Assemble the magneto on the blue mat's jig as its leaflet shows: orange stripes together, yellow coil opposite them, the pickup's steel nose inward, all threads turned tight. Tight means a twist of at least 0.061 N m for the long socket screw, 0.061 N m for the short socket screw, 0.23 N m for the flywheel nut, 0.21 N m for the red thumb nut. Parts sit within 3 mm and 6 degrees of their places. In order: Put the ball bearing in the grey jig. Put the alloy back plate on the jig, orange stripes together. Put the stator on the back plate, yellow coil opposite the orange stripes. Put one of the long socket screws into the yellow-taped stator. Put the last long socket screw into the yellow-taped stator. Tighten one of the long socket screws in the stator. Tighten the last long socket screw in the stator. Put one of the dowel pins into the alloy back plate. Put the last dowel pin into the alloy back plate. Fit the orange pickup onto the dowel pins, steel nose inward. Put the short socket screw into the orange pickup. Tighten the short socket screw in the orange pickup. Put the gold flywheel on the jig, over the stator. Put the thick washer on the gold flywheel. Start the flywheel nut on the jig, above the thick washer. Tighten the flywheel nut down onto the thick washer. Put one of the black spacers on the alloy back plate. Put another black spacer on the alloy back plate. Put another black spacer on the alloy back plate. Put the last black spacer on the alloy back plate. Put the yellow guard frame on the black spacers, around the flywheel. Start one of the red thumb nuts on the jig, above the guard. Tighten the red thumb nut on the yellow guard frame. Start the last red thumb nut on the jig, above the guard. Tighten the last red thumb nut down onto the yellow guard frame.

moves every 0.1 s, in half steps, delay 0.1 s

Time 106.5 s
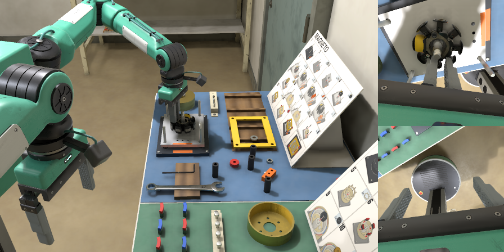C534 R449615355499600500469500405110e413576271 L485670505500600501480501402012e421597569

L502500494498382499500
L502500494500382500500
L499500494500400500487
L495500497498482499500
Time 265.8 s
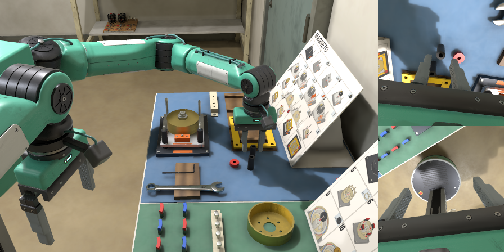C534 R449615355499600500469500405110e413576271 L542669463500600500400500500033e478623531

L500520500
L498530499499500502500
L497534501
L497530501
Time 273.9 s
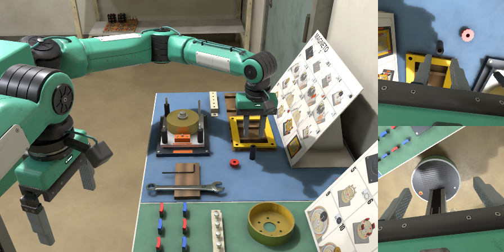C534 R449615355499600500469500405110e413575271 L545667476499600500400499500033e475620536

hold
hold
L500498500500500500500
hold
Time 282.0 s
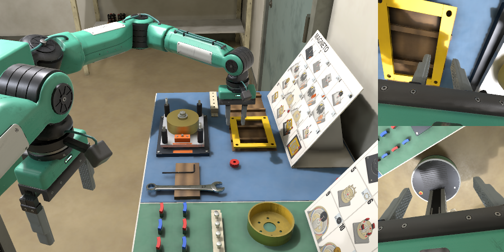C534 R449615355499600500469500405110e413575271 L534676505500600500400500500037e455614554

L498526499
L497510498
hold
hold
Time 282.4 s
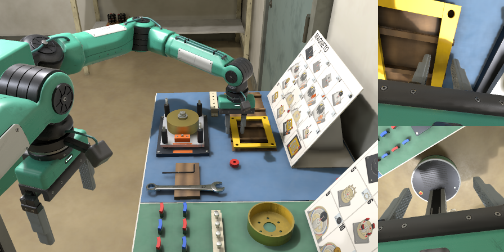C534 R449615355499600500469500405110e413575271 L534683505500600500400500500037e455615554

L498498499500500500463
hold
hold
hold
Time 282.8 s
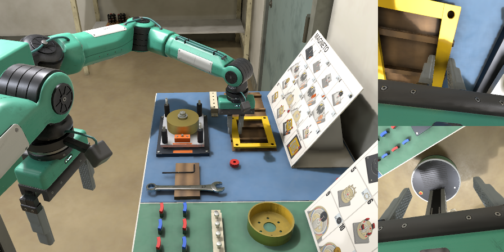C534 R449615355499600500469500405110e413575271 L534683505500600500400500500022e455615554

hold
hold
L497482501
L496464499
L488434499
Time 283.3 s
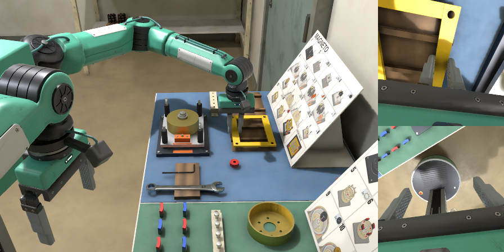C534 R449615355499600500469500405110e413575271 L534681506500600500400500500021e455615554

L474410499
L442406500
L413416500
L388440502
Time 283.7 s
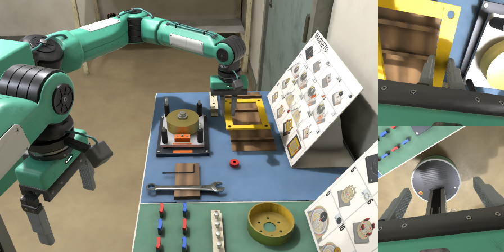C534 R449615355499600500469500405110e413575271 L522661505500600500400500500021e447607560

L376466501500500500500
L369486501
L369496501e408454530
L379500501
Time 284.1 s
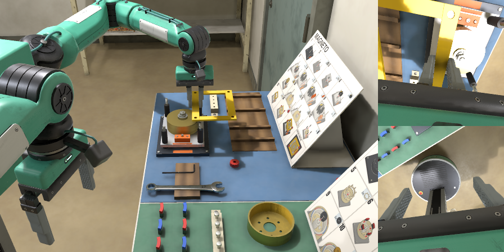C534 R449615355499600500469500405110e413575271 L495657505501600500400501500021e426596568

L397500499
L426504499
L455504499
L478502500
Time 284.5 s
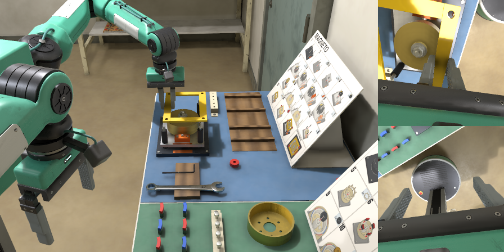C534 R449615355499600500469500405110e413575271 L479658505500600500400500500021e415590570

hold
hold
hold
L497506498
L497512498
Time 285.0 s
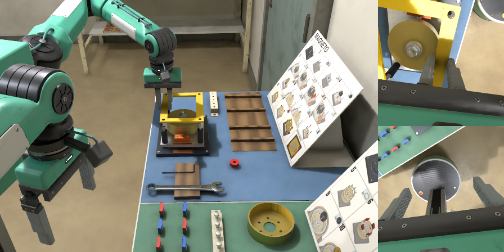C534 R449615355499600500469500405110e413575271 L478658505500600500400500500021e412589570

L498508499
L498502499
hold
hold
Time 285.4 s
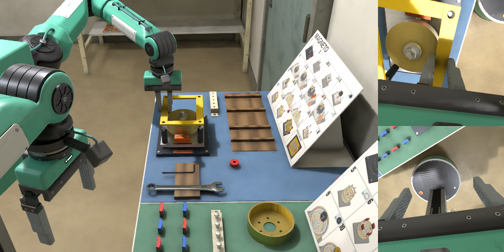C534 R449615355499600500469500405110e413575271 L477661505500600500400500500021e413589570

L498502499
L498508499
L498514499
L498516499
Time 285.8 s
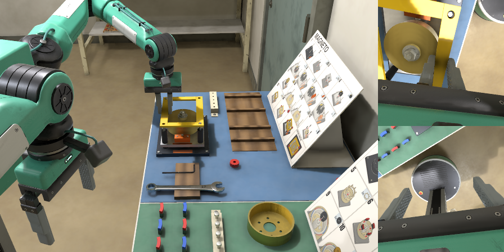C534 R449615355499600500469500405110e413575271 L478663505500600500400500500021e414589570

L497514501
L497512498501500498500
hold
hold
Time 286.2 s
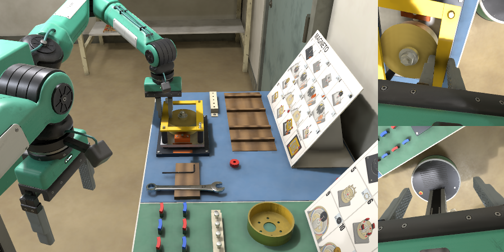C534 R449615355499600500469500405110e413575271 L477666505500600500400500500021e415590570

hold
L497498501500500500515
hold
hold
hold
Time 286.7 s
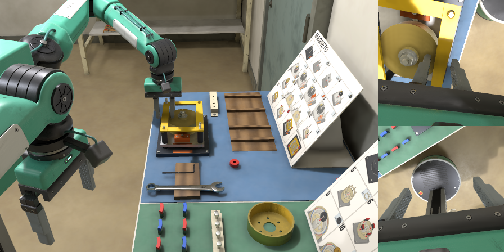C534 R449615355499600500469500405110e413575271 L477666505500600500400500500036e415589570

L498490499
L498476499
L509464489498492499500
L529456474496480499500
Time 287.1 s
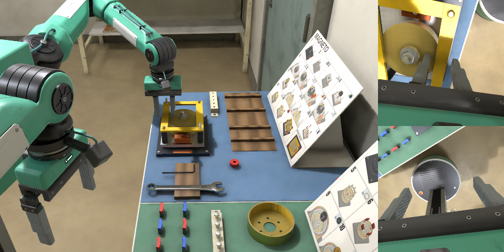C534 R449615355499600500469500405110e413575271 L478663505500600500400500499036e415590570

L556458456493464500500
L582466439488448499500
L597476428486438496500
L600484423486434493500
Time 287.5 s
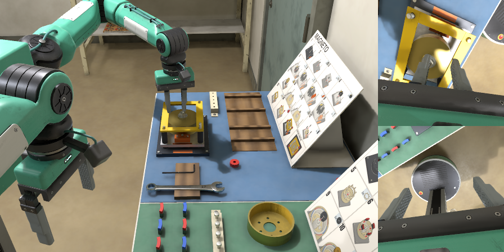C534 R449615355499600500469500405110e413575271 L490656496501600495404500473036e427596568

L601490421487432491503
L602494419488432489500
L602496419489434488500e598538440
L604498420490434486500e591536436
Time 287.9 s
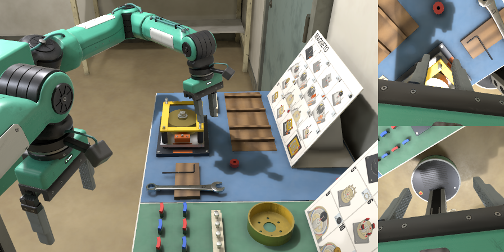C534 R449615355499600500469500405110e413575271 L513654480512599488429500429039e449608558

L606496424491434484500e593534423
L605500426494436484500
L608496428497440483500
L611496432498442484500
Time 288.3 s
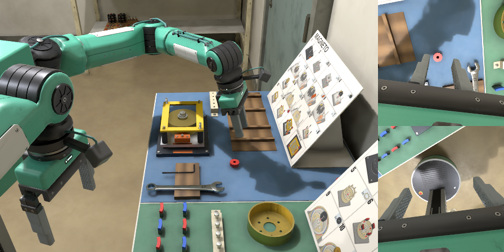C534 R449615355499600500469500405110e413576271 L537654463526596492472500404039e470616542

L614498437500446486500
L617498444502452487500
L619498455502462489500e559498388
L623500467501474491500e548490393
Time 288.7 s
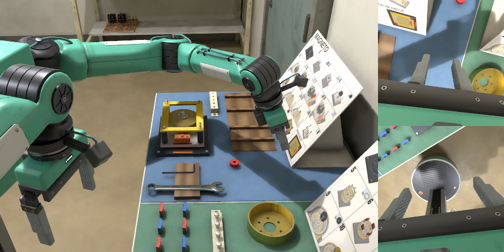C534 R449615355499600500469500405110e413575271 L566654448536593506516500401039e490619513

L626506481502484494500e540486394
L623522493
L604542500
L573564503
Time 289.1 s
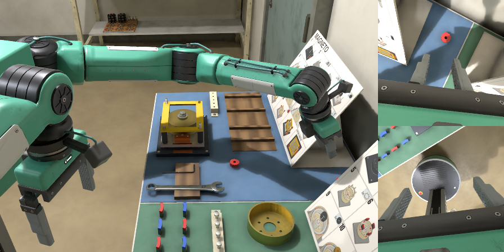C534 R449615355499600500469500405110e413575271 L593657445537592510526500404039e498617490

L541566503
L517550504
L504528505
L499510504
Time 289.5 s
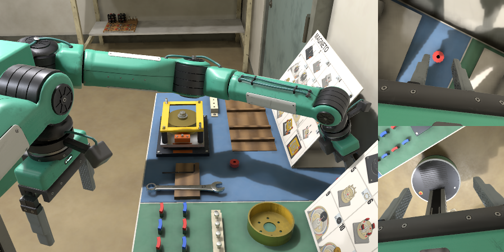C534 R449615355499600500469500405110e413575271 L602669445538592511526500403039e498620483

hold
hold
hold
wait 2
L496496502
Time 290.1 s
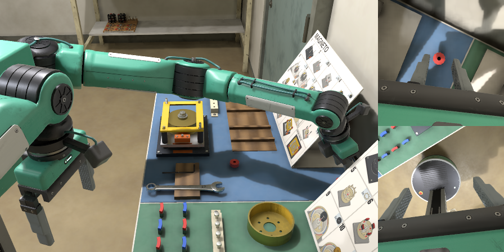C534 R449615355499600500469500405110e413575271 L602671445539592511526500403039e498621483

hold
hold
hold
L499512502
L499530502
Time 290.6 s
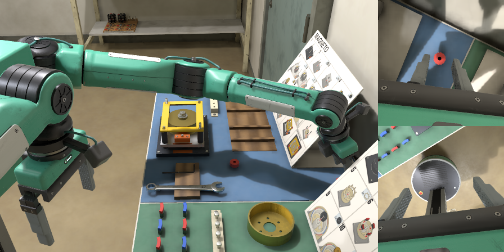C534 R449615355499600500469500405110e413575271 L602671445539592511526500403039e498622483

L500548500
L498556499
L497548501499500497500
L496532502
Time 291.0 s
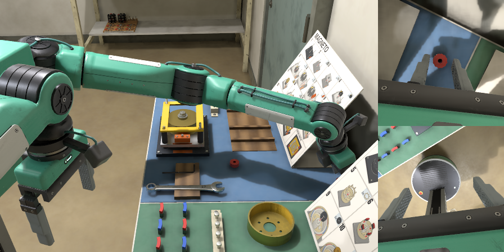C534 R449615355499600500469500405110e413575271 L602682445539592511526500403039e497627481

L496512502
L497502501
L497500501500500500503
L497500501500500500461
